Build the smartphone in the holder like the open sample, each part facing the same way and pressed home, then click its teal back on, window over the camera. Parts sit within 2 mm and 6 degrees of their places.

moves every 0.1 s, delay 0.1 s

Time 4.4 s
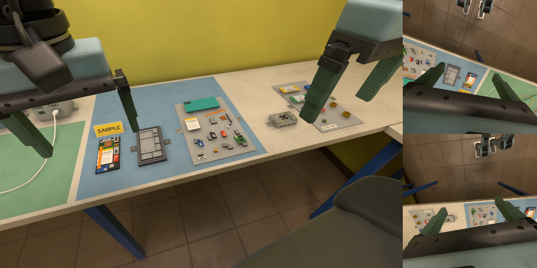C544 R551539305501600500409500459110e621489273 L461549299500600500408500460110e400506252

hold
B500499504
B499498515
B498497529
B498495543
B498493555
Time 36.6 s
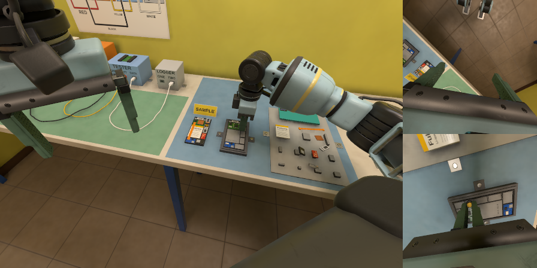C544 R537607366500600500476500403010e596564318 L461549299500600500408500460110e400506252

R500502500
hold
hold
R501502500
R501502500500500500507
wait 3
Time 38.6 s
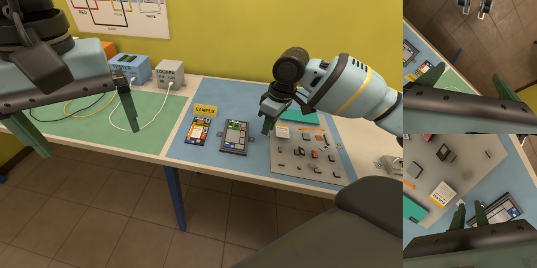C544 R557601355500600501425501433022e616558307 L461549299500600500408500460110e400506252

R544500476500537500500
R543501477499536501500
R540502479499535501500
R536505481500533500500
R526509485500525500500
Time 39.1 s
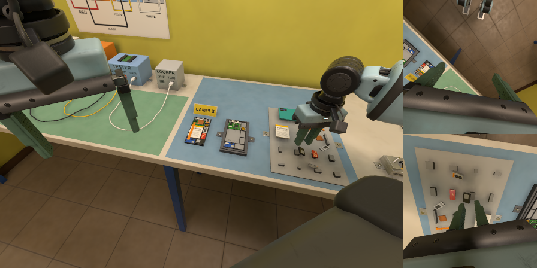C544 R580602342500600500400500496022e634544288 L461549299500600500408500460110e400506252

R517511491500516500500
R508507496500508500500
hold
R500500500
hold
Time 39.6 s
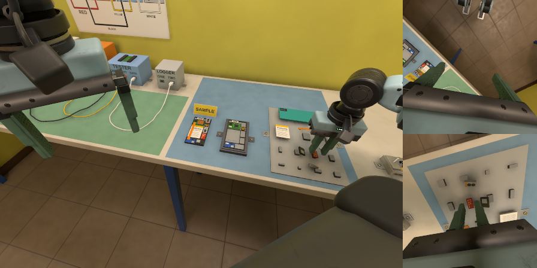C544 R588605337500600500403500523022e638536280 L461549299500600500408500460110e400506252

R500501501
R500504501
R500507500
R500507500
R500505500
hold
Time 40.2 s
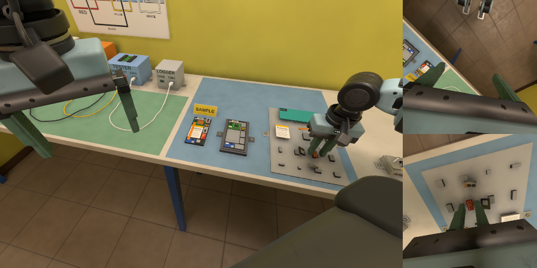C544 R588608338500600500403500523022e638537281 L461549299500600500408500460110e400506252

R500501500499501500500
R500500500499501500487
R499500500500500500500
hold
R500500500
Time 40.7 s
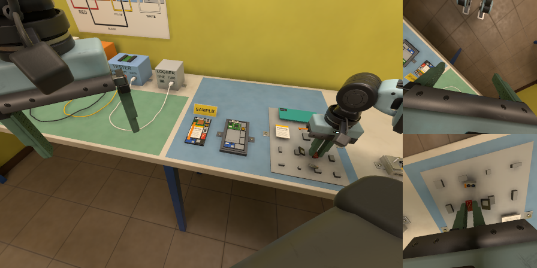C544 R588608338500600500403500524013e638538281 L461549299500600500408500460110e400506252

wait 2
R500495500
R499491500500499500500
R494487502500493500500
R487486504500486500500
R481488505500475499500
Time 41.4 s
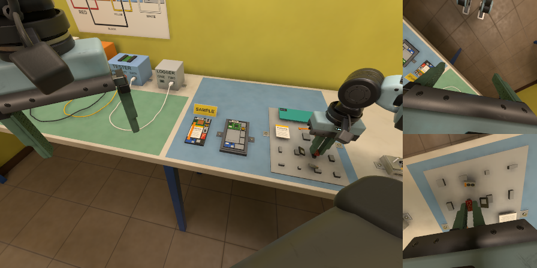C544 R587605338500600500402500520013e638538281 L461549299500600500408500460110e400506252

R478491505500465499500
R477495506500460500500
R476498506500459500500
R476500506500458500500e487514519
R475501506500456500500e485514519
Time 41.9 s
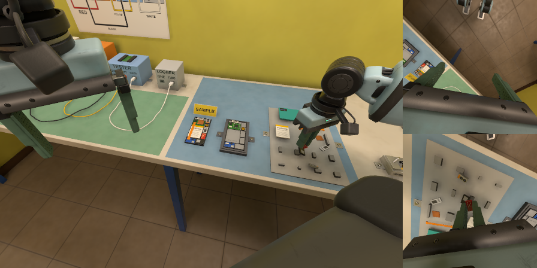C544 R576601341500600500409500458013e633546290 L461549299500600500408500460110e400506252

R474500507500455500500e484515519
R474501506500454500500
R473500507500454500500
R473500506500454500500
R474500506501454500500
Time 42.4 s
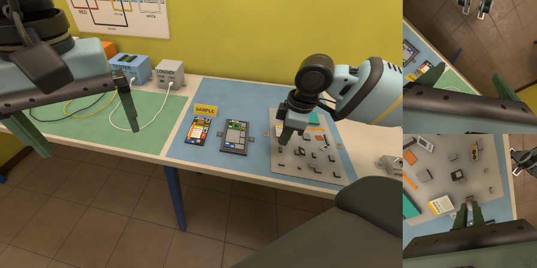C544 R562601345500600500471500404013e624554300 L461549299500600500408500460110e400506252

R475500506501454500500
R475500506500455500500
R476500506500457500500
R477500506500458500500e482503513
R477500506501458500500e481501513
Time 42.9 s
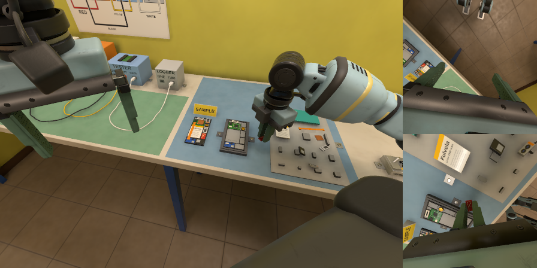C544 R548601348500600500553500415013e613560309 L461549299500600500408500460110e400506252

R477503505501460500500
R479507505500463500500
R482509504500471500500
R487511503500481500500
R493510502500491500500
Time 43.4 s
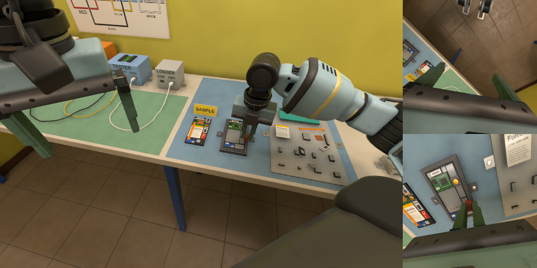C544 R536603351500600500595500469013e603562315 L461549299500600500408500460110e400506252

R498508501
R500504500
hold
R500500500
hold
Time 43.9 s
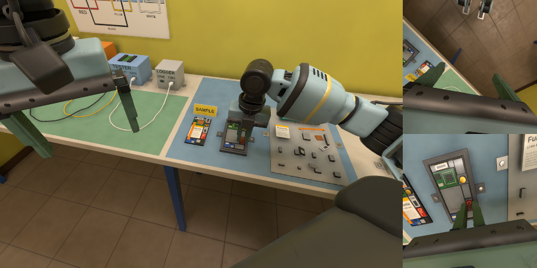C544 R535607352500600500597500476013e602563315 L461549299500600500408500460110e400506252

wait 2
R500501501
hold
R500501500
hold
R500501500500500500510
R500501500500500500506
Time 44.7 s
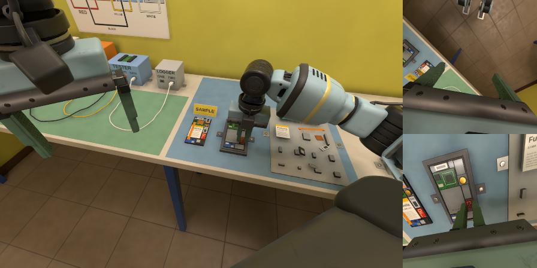C544 R535607352500600500597500476013e601564315 L461549299500600500408500460110e400506252

hold
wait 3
R500498500
R500496500
R500496500
hold
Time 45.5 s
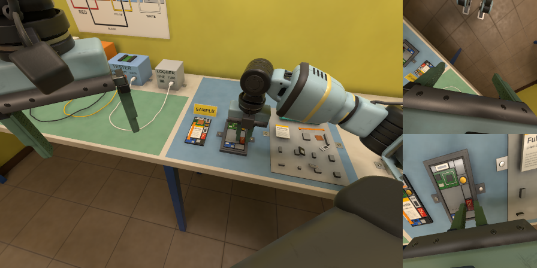C544 R535606352500600500597500476019e601563316 L461549299500600500408500460110e400506252

hold
R500500500500501500488
hold
R500500500500500500500
hold
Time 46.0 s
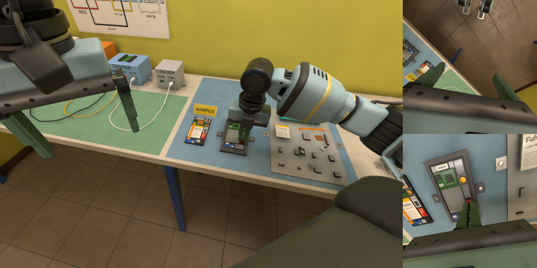C544 R535606352500600500597500476004e601563316 L461549299500600500408500460110e400506252

R500501500
R500504500
R500508500
R500511500
R501516500
R500516500
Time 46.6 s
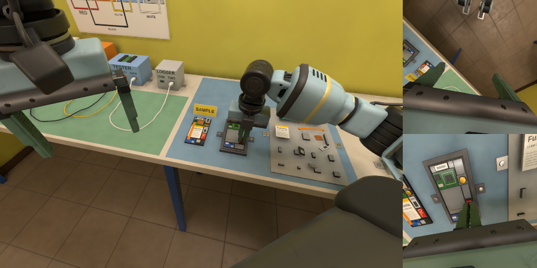C544 R534607352499600501597501476004e602564316 L461549299500600500408500460110e400506252

hold
hold
hold
R500504500
R502492500499501499518
R508485500500506500500
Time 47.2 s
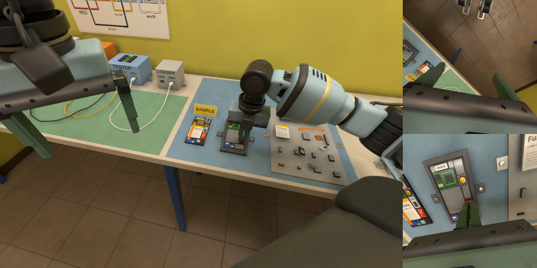C544 R535607352500600500597500476004e602564315 L461549299500600500408500460110e400506252

R516482498501512501500
R532489496500516500500
R546496496499517500500
R555500496500518500500
R558500495500519500500
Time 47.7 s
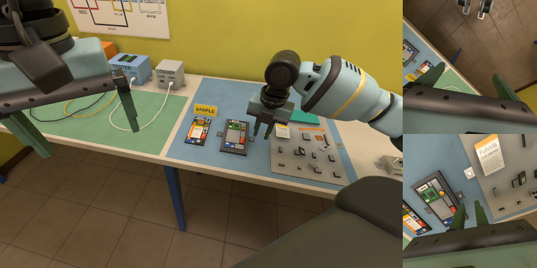C544 R551601350500600500588500452022e612559310 L461549299500600500408500460110e400506252

R559500494500519500500
R559500494500519500500
R557501495500519500500
R555503495499519500500
R551507495499518500500
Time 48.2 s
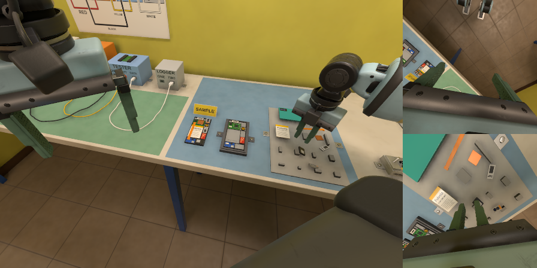C544 R582601347500600501565501424022e632547291 L461549299500600500408500460110e400506252

R544510496500517500500
R531512498500515500500
R519512499500513500500
R509508500500508499500
hold
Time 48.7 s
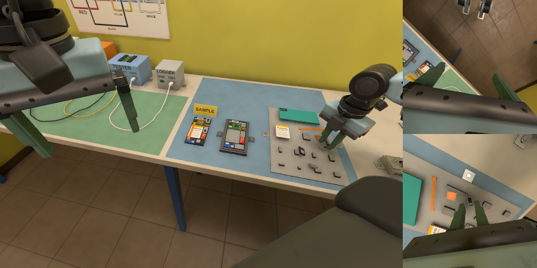C544 R600607345500600500541500409022e638537280 L461549299500600500408500460110e400506252

hold
hold
R499504500
R500508500
R500508500
R500506500
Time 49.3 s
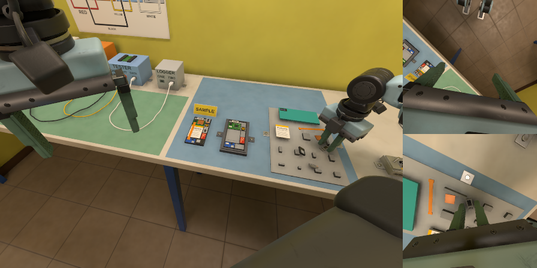C544 R600609345500600500540500408022e638537280 L461549299500600500408500460110e400506252

hold
hold
R500500500500500501488
hold
hold
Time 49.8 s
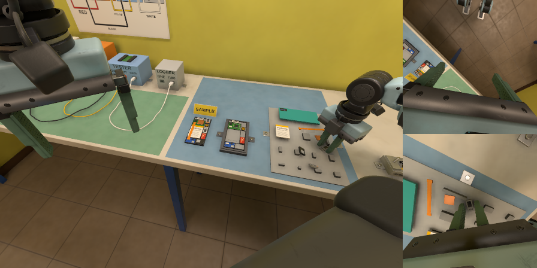C544 R600610345500600500540500409015e638537281 L461549299500600500408500460110e400506252

hold
hold
R500500500500500499496
hold
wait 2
R500497500
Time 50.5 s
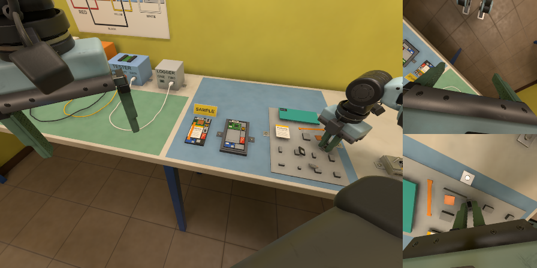C544 R600610345500600500540500409013e638538281 L461549299500600500408500460110e400506252

R500494500
R500492500
R498491500
R493489501500506501500
R485486503500515500500
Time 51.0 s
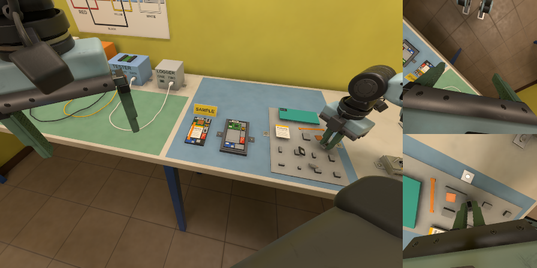C544 R599606345500600500539500408013e638537280 L461549299500600500408500460110e400506252

R473485506500527500500
R463486509500537500500
R457492510500542500500
R455498510500544500500e479524530
R454500510500546501500e476520530
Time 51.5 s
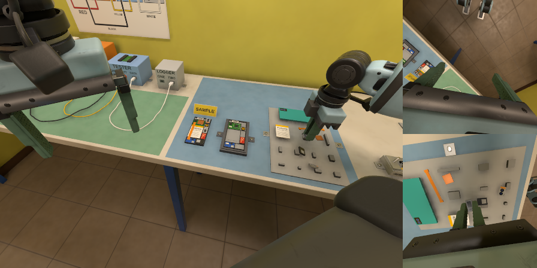C544 R582600349500600500480500402013e633546289 L461549299500600500408500460110e400506252

R454499510500547501500
R454501510500547500500
R454501510500547500500
R455500510500546501500
R457500509500544501500
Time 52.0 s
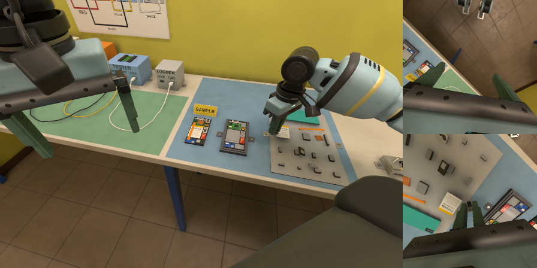C544 R557601355500600500412500452013e618557306 L461549299500600500408500460110e400506252

R459503509500543500500e466511521
R461508508500540500500e467510518
R471511506500530500500e475509511
R483512504500519500500
R492511501500510500500
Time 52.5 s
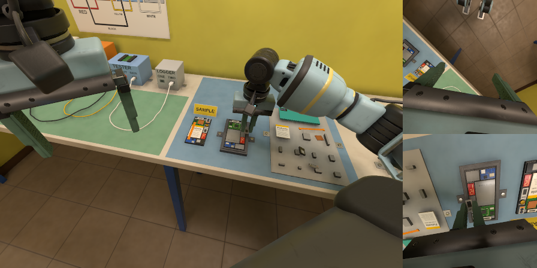C544 R538604360500600500402500518013e600564316 L461549299500600500408500460110e400506252

R498509500
R500504500
hold
R500500500
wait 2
R500501500
R500502500
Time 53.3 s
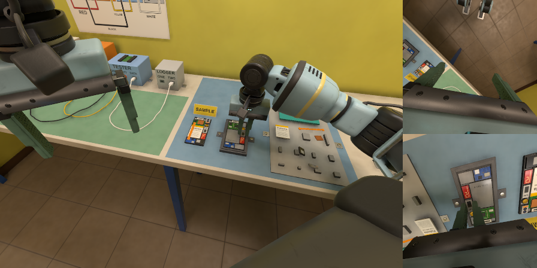C544 R537607360500600500403500524013e598566316 L461549299500600500408500460110e400506252

hold
R500500500501500500510
R500500500501500500506
hold
hold
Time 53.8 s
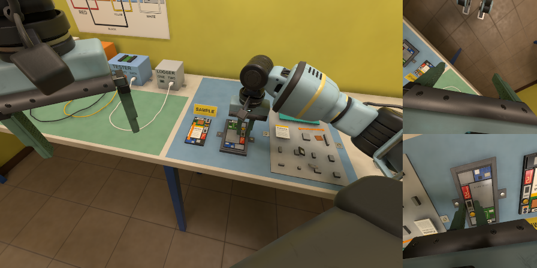C544 R537607360500600501403500523019e599566316 L461549299500600500408500460110e400506252

hold
hold
R500498500
R500496500
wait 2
R500500500500500500488
hold
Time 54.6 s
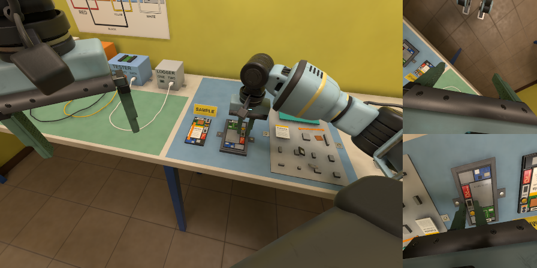C544 R537606360500600501403500523019e599565316 L461549299500600500408500460110e400506252

hold
hold
hold
R500504500
R500508500
R500511500
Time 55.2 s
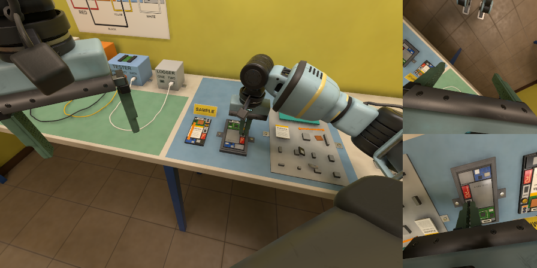C544 R537607360500600501403500524004e599566316 L461549299500600500408500460110e400506252

R500516500499500500500
R500517500
hold
hold
R500504500
R501492499499499500531
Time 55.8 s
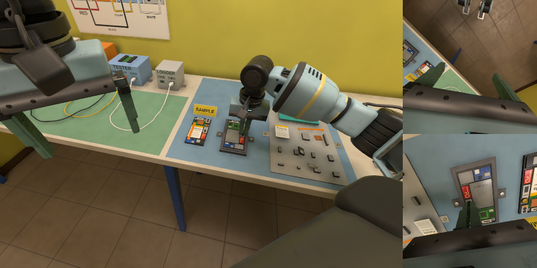C544 R537607361500600501403500524004e599566317 L461549299500600500408500460110e400506253

R507485497500493502500
R515482494502485505500
R528487488504473508500
R539492485506463510500
R544496483508459511500
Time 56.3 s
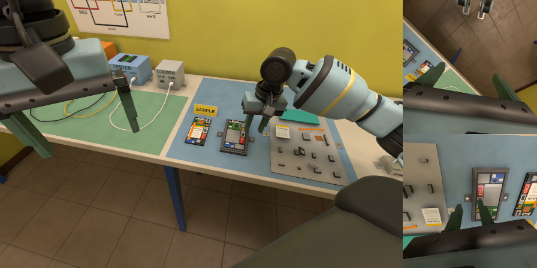C544 R545601356491600503401491493035e608563312 L461549299500600500408500460110e400506252

R544499482509458510500
R541500483511460509500
R537500485512464508500
R535501487512467508500
R533504488513469507500e519461463
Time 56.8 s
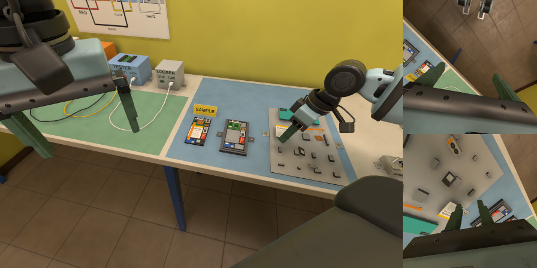C544 R567600347470595508433485427035e634545288 L461549299500600500408500460110e400506252

R530508488513470506500
R525510490512475505500
R520512493510481504500
R512510495506488502500
R505505498
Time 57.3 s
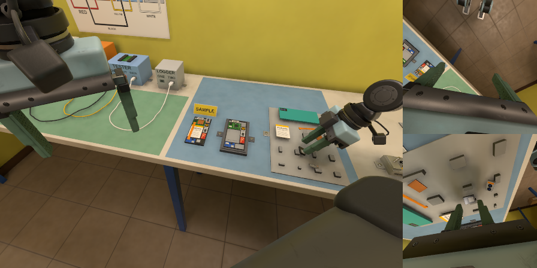C544 R581605341456589510473498404035e640529273 L461549299500600500408500460110e400505252

hold
R500500500500500500500
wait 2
R497505501500501499500
R495509501501502498500
R495509501
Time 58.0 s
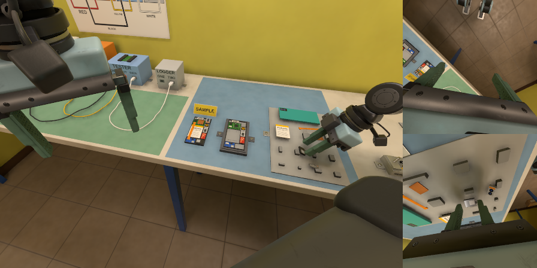C544 R581606341457589511475499403035e641529273 L461549299500600500408500460110e400506252

R497505501
R499503500
hold
hold
R500500500500500500487
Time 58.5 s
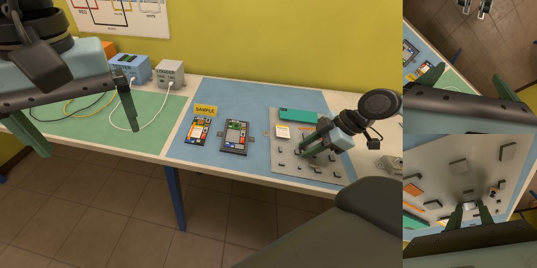C544 R580609341458590512473500404035e640530274 L461549299500600500408500460110e400506252

hold
hold
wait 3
R501497500
R502495499
R503493499
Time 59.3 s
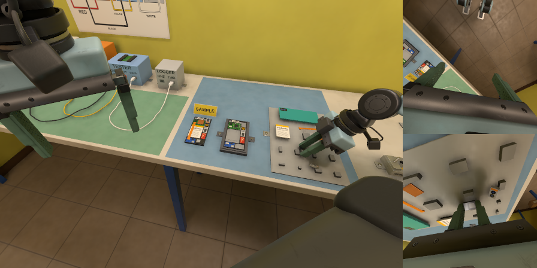C544 R580608341458590512473500404026e640530274 L461549299500600500408500460110e400506252

R502493499499501500500
R495490500497506499500
R486487501494512498500
R476487503490519496500
R469489503488525495500
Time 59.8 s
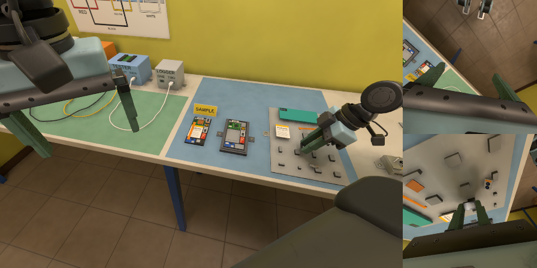C544 R578603341460591511465496407026e640529274 L461549299500600500408500460110e400506252

R465491503488528495500
R463494503488530494500
R461497503488532493500
R460499504489534493500e467543542
R458500504490537492500
